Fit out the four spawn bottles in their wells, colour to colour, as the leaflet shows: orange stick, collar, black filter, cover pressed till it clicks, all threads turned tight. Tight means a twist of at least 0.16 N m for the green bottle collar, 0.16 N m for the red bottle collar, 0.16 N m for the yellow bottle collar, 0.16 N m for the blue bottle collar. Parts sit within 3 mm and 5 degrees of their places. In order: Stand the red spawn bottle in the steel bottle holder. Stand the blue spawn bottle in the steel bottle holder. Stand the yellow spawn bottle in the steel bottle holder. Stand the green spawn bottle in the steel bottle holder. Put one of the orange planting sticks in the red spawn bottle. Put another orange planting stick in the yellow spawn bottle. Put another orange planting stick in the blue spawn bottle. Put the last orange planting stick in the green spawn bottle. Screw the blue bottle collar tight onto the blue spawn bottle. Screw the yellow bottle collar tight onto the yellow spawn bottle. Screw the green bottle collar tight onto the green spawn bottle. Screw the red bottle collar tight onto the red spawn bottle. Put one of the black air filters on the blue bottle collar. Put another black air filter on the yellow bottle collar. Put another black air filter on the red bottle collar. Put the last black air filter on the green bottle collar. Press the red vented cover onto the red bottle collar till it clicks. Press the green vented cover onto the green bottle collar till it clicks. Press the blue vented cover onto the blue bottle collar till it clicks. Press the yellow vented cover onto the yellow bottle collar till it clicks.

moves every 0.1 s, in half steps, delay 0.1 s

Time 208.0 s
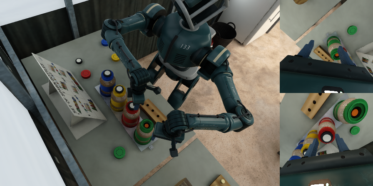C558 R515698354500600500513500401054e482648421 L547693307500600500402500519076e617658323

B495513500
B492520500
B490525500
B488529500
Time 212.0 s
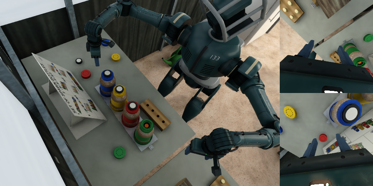C558 R457703424500600500514500401060e493660488 L583693294500600500402500519076e652658310

R427550565
R429554564
R430558562
R430560560
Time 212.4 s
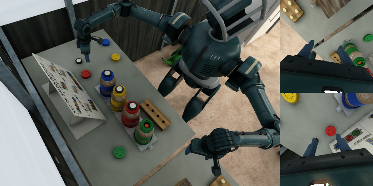C558 R443713437500600500514500401060e494663491 L583693294500600500402500519076e652658310

R432564559
R435568556
R440568551500500500500e489514472
R451562543
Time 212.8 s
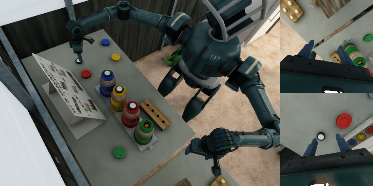C558 R427730452501600500513500401060e493668487 L582693294500600500402500520076e652658310

R462550530
R479530515
hold
R500500500
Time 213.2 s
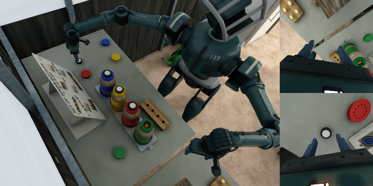C558 R422736456500600500514500401060e491671482 L582693294500600500402500520076e652658310

hold
hold
hold
R502522500
R502546500
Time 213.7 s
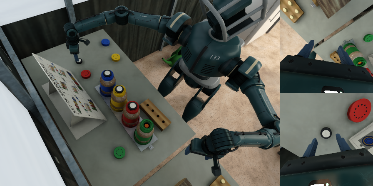C558 R422736456500600500513500401060e491671482 L583693294500600500402500519076e652658309

R502552500
R500542500
R500524500
hold
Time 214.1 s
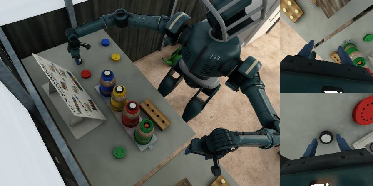C558 R422747456500600500513500401060e491676480 L583693294500600500402500519076e652658310

hold
R500500500500500500479
hold
hold
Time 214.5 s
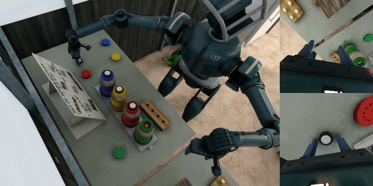C558 R422747456500600500513500401056e491676480 L583693294500600500402500520076e652658309

hold
hold
hold
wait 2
R502474500
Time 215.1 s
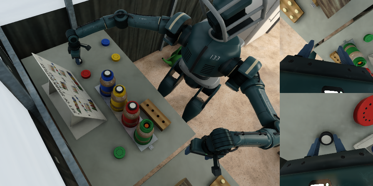C558 R422747456500600500513500401042e491676480 L583693294500600500402500520076e652658309

R503446495
R514426482
R527418467
R538418454e506464525 Le500502500
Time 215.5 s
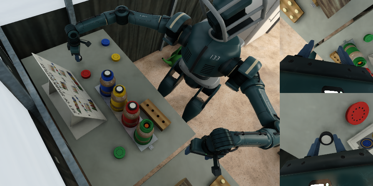C558 R424735453500600500513500401042e492672484 L582693294500600500402500519076e652658309

R547424446
R552432440
R553438438500500500500
R557440435
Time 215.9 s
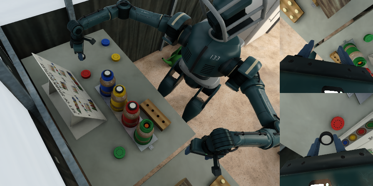C558 R435719441500600500513500401042e493665488 L583693294500600500402500519076e652658309

R558442433
R559448428e498478482
R561452428
R563456427
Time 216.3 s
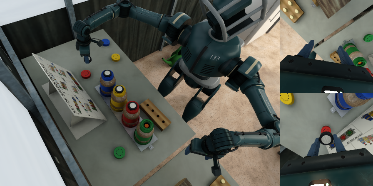C558 R447707426499600500513500401042e493661486 L583693294500600500402500519076e652659309

R563460427
R564466425
R566470423
R566474423e496478448
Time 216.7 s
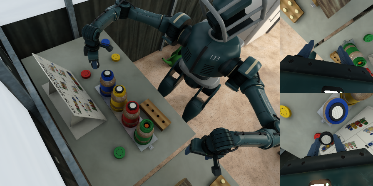C558 R462698409500600500513500401042e491658478 L582693294500600500402500520076e652659309

R566478423e497480445
R567482420e500482440
R567488420e503484436
R569488420e507484433
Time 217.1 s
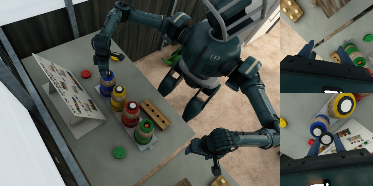C558 R476694392500600500513500401042e490654466 L583693294500600500402500519076e652658309

R568490422
R569492420
R569496420
R567498420
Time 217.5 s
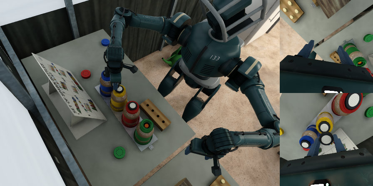C558 R491692374500600500513500401042e493651450 L582693294500600500402500520076e652659309

R567498420e529488423
R569500420e535488422
R569502420e541492420
R567506420
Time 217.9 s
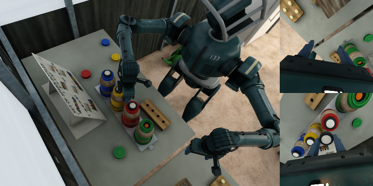C558 R506691357500600500513500401042e499649432 L583693294500600500402500520076e652659309

R567508420
R568510422
R566512425
R557514435
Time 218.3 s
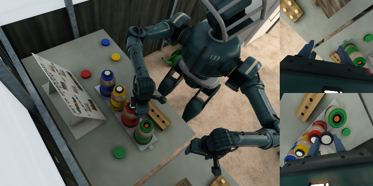C558 R521693339500600501513501401042e510649415 L583693294500600500402500520076e652659309

R544512451
R522508472
R506502492
Re499494502
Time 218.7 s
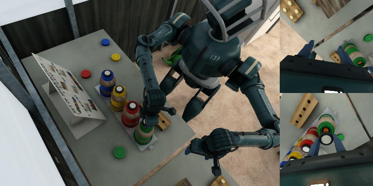C558 R528695330500600500513500401042e521651404 L583693294500600500402500520076e652659309

hold
hold
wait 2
R498500500
hold
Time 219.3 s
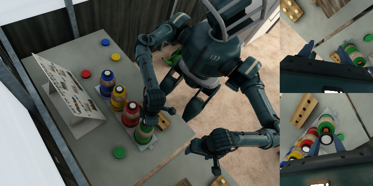C558 R528695331500600500513500401042e521651404 L583693294500600500402500520076e652659309

R498500500
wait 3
R508510500
R516522500
R513532501
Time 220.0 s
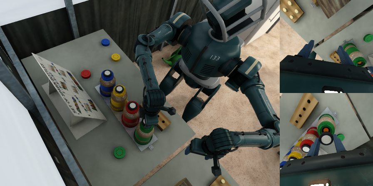C558 R529696331500600500513500401042e520651404 L583693294500600500402500519076e652659309

R506534501
R502532500
R500526500
R500514500
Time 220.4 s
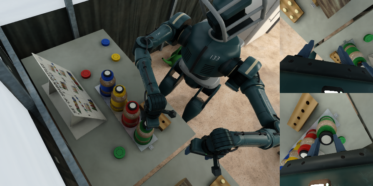C558 R530704331500600500513500401042e519655404 L583693294500600500402500520076e652659309

hold
hold
R500502500500500500511
hold
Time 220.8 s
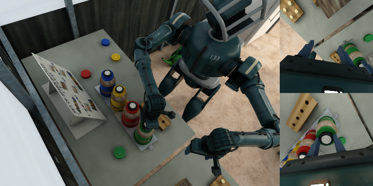C558 R530705331500600500513500401042e519655404 L583693294500600500402500520076e652659309

hold
hold
R500488500
R500464500
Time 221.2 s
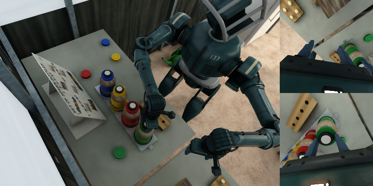C558 R530705331500600500513500401053e519656404 L583693294500600500402500520076e652659309

R492446508e501468506
R478446522e486466520
R458456541500500500525e464474539
R440466559e446482558
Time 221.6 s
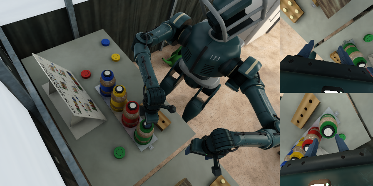C558 R526693335500600500513500401057e516649409 L583693294500600500402500520076e652658309

R429478572e439488570
R428486577
R428494577
R427498575
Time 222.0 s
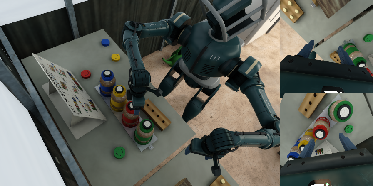C558 R512690350500600499514499401078e506647421 L582693294500600500402500520076e652659309

R427502575
R427504575e466504574
R427506575e471504577
R428508577e475508576
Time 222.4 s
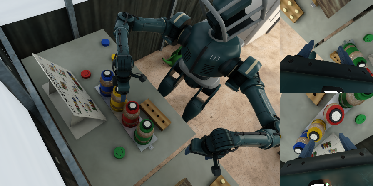C558 R496690366500600499514499401078e496649438 L583693294500600500402500520076e652659309

R428512577
R427516575
R429520572
R429522572
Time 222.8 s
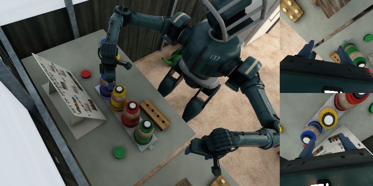C558 R481693383500600500514499401078e491652454 L583693294500600500402500519076e652659309

R429526572
R431532572e497516556
R432538570e500514551
R436546569e500520545
